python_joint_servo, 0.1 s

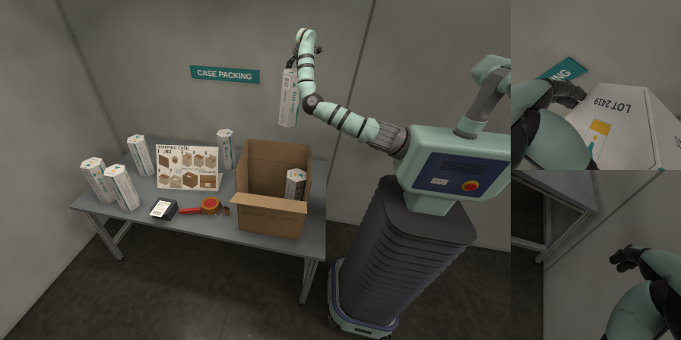R joints -5 76 -26 128 78 -46 1, 285 -279 306, 0 0 -100, 64 77 0, 81, tips 13 -31 89, 18 110 90, 4 111 91. L joints 60 88 -6 65 106 -128 59, 400 630 754, 0 1 -100, -84 -54 -1, 81, tips 13 13 101, 18 -98 98, 3 -98 101. Torso joints 451. Base. Camera -863 535 1157, 75 18 -64, 23 -97 0
right.servo_j([-0.087, 1.331, -0.453, 2.237, 1.368, -0.799, 0.013])
right.gripper.move(0.081)
right.move_thumb(0.013, -0.031, 0.089)
right.move_index(0.018, 0.110, 0.090)
right.move_middle(0.004, 0.111, 0.091)
left.servo_j([1.041, 1.542, -0.099, 1.143, 1.846, -2.240, 1.026])
left.gripper.move(0.081)
left.move_thumb(0.013, 0.013, 0.101)
left.move_index(0.018, -0.098, 0.098)
left.move_middle(0.003, -0.098, 0.101)
torso.move(0.451)
base.move(0.000, 0.000, 0.000)

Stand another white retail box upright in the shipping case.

right.servo_j([-0.074, 1.324, -0.460, 2.231, 1.371, -0.810, 0.017])
right.move_thumb(0.013, -0.031, 0.088)
left.servo_j([1.063, 1.529, -0.109, 1.124, 1.828, -2.241, 1.015])
left.move_thumb(0.013, -0.013, 0.105)
left.move_index(0.018, -0.083, 0.103)
left.move_middle(0.003, -0.085, 0.103)
base.move(-0.030, -0.014, 0.001)
